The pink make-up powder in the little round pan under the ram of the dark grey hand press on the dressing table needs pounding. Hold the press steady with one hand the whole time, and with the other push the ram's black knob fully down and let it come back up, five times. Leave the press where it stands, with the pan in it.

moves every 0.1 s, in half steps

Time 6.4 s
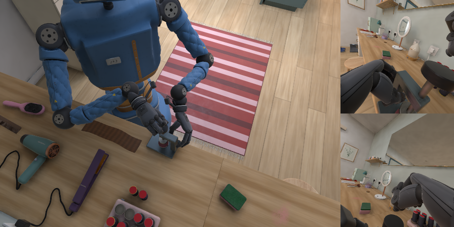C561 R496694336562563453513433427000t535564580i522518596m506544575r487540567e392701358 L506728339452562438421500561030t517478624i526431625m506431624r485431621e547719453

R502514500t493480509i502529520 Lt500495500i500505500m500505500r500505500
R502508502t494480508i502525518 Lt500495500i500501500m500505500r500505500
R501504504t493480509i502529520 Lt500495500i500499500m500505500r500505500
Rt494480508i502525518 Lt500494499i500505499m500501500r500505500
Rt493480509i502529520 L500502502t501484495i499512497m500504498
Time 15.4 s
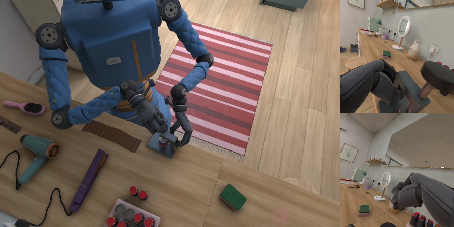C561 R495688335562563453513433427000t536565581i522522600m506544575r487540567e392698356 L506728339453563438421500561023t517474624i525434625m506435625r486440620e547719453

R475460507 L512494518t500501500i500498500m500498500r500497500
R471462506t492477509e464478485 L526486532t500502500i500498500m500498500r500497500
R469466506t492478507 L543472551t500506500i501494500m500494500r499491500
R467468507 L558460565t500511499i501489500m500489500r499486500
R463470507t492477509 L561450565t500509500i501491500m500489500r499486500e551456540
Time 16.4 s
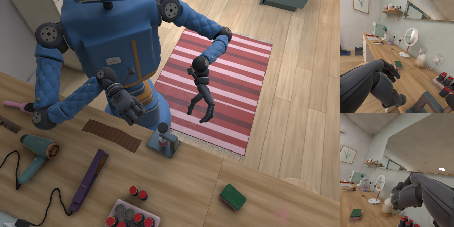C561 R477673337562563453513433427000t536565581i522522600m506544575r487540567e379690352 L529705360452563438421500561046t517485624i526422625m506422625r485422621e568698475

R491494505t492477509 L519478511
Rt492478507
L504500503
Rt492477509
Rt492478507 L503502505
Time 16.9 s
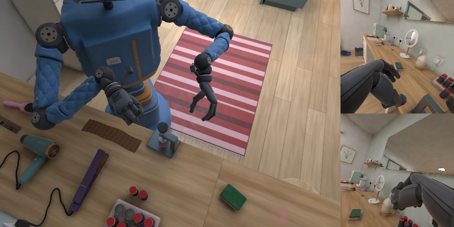C561 R476672337562563453513433427000t536564581i522522600m506544575r487540567e378689352 L531703360452563438421500561046t517485624i526422625m506422625r485422621e570695476

hold
R503500505t492477509
Rt492478507
hold
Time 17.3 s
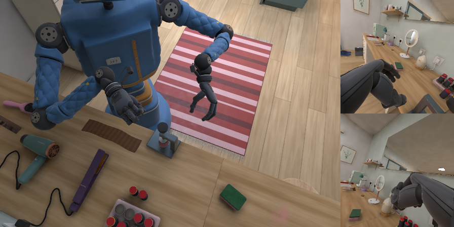C561 R476672337562563453513433427000t536564581i522522600m506544575r487540567e378689352 L531703361452563438421500561046t517485624i526422625m506422625r485422621e570695476

Rt492477509
Rt492478507
hold
Rt492477509
Rt492478507
hold
Rt492477509
Rt492478507
hold
Rt492477509
Rt492478507
hold
Rt492477509
Rt492478507
hold
Rt492477509
Rt492478507
hold
Rt492477509
Rt492478507
hold
Rt492477509
Rt492478507
hold
Rt492477509
Rt492478507
hold
Rt492477509
Rt492478507
hold
Rt492477509
Rt492478507
hold
Rt492477509
Rt492478507
hold
Rt492477509
Rt492478507
hold
Rt492477509
Rt492478507
hold
Rt492477509
Rt492478507
hold
Rt492478508
Rt492478507
hold
Rt492478509
hold
hold
Rt492478506
Rt492478507
Rt492478508
Rt492478507
hold
Rt492478509
Rt492478507
hold
Rt492478508
Rt492478507
hold
Rt492478508
Rt492478507
hold
Rt492478508
Rt492478507
hold
Rt492478508
Rt492478507
hold
hold
Rt492478508
hold
hold
hold
Rt492478506
Rt492478507
Rt492478508
hold
hold
hold
Rt492478506
Rt492478507
Rt492478508
hold
Rt492478507
hold
Rt492478508
hold
hold
Rt492478506
Rt492478507
Rt492478508
Rt492478507
Rt492478508
hold
hold
hold
Rt492478506
Rt492478507
Rt492478508
Rt492478507
Rt492478508
hold
hold
hold
hold
Rt492478506
Rt492478507
hold
hold
Rt492478508
Rt492478507
Rt492478508
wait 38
done
